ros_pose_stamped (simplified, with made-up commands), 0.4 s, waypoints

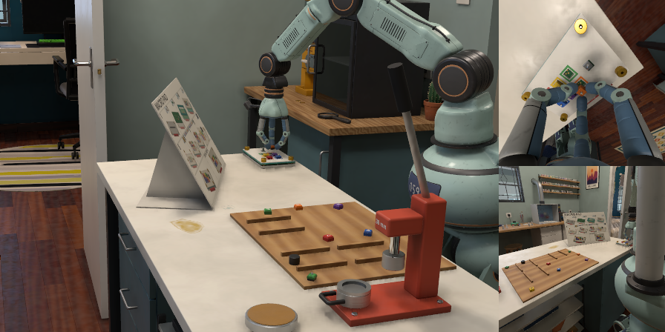R 290 -512 50, 0 0 -100, -97 -23 0, 15, tips 0 -16 147, 14 7 147, -13 8 147. Base. Camera 1094 1587 590, -32 -91 -26, -95 32 2
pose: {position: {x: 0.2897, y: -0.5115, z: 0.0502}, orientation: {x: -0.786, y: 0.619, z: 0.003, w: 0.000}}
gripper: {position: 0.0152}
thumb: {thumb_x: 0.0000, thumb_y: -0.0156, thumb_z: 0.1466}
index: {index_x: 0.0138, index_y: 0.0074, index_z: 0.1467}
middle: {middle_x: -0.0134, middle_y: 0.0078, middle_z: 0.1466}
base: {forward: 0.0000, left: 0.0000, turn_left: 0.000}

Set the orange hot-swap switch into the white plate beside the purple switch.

pose: {position: {x: 0.2898, y: -0.5114, z: 0.0475}, orientation: {x: -0.784, y: 0.620, z: 0.001, w: -0.001}}
gripper: {position: 0.0004}
thumb: {thumb_x: 0.0000, thumb_y: -0.0135, thumb_z: 0.1455}
index: {index_x: 0.0101, index_y: 0.0055, index_z: 0.1452}
middle: {middle_x: -0.0095, middle_y: 0.0056, middle_z: 0.1448}
